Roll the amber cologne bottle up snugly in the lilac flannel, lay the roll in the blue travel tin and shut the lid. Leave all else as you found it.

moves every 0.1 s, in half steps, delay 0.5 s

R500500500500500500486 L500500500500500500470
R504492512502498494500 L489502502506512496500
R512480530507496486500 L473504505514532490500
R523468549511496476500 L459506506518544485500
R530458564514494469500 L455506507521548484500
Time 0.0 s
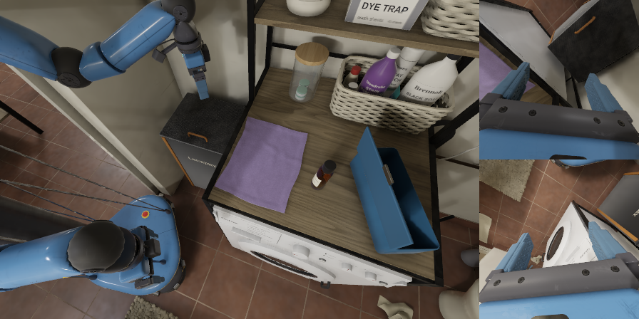C560 R441646259500600500467500594094e364606249 L463619383500600500467500594094e389584365

R532450574515492465500 L455506507523550485500
R533448578518490464500 L457506506523550485500
R535448579518490464500 L459508506523550485500
R537448578518492462500 L460508504523550485500
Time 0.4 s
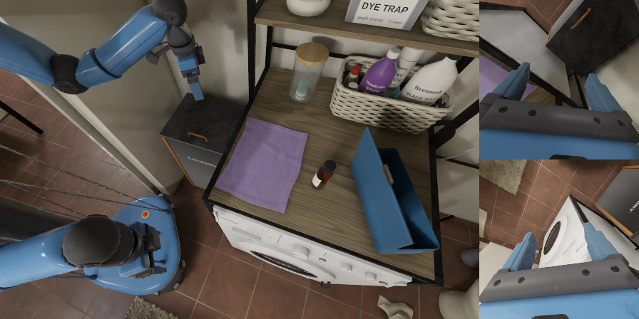C560 R443643264507600504465499594080e363606249 L460620384506600507482495598086e385588364

R537446578518492462500 L458506504523552485500
R534446576518492464500 L456504503521552482500
R526450567514492467500 L457506501521550482500
R521460553512494474500 L457506501523550485500
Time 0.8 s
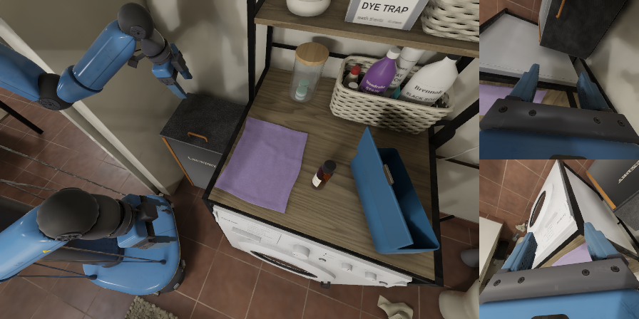C560 R450634278529594515460499591080e361605247 L451621385520596517514480597064e368598359

R515476533508496484500 L457504501523550485500
L460506500521550484500
R502498501 L460506500521548484500
L460504498521546484500
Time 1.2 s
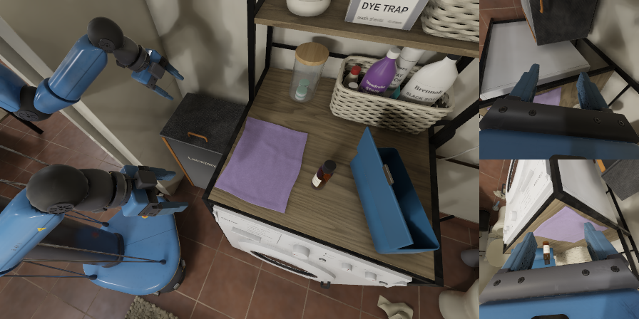C560 R458622295552580529454499589080e360605246 L442622386540589521547461579064e348604355

L471502498515534488500
L487500500508514495500
hold
hold
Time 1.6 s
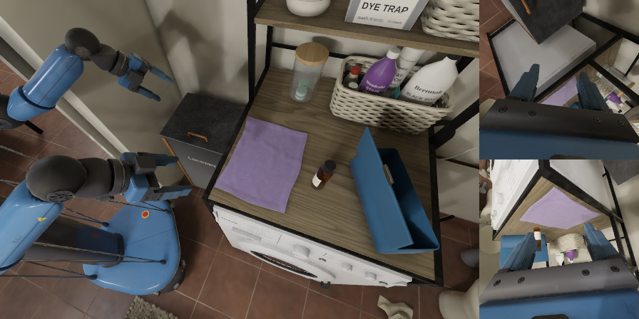C560 R461616303561571535451500587080e361605245 L432623386558580516566443549064e329606350

hold
hold
hold
B500494503
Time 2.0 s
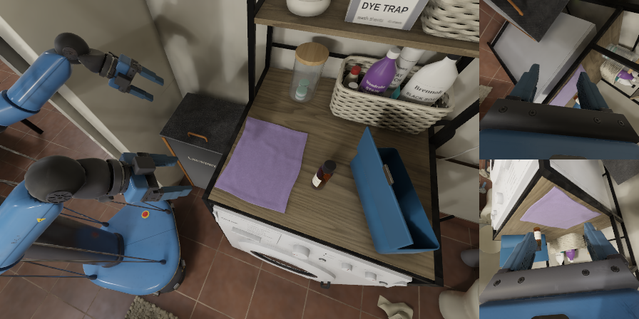C560 R461616303561571535451500587080e361605245 L426624386568573510570433525064e319605344

L500500500 B499484508
B499473513
B499464517
B499457521
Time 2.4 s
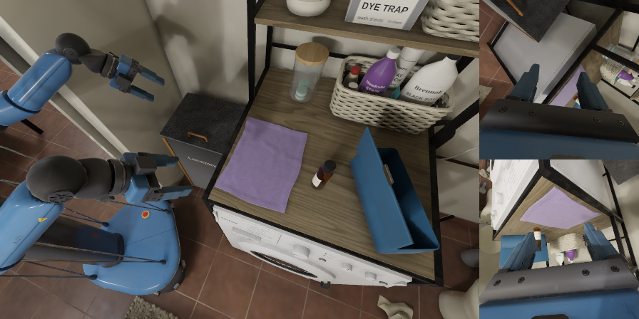C560 R461616303561571535451500587080e361605245 L426624386567573510570433525064e319605344

B498453523
B498451524
B499452524
R498500504 B499455523
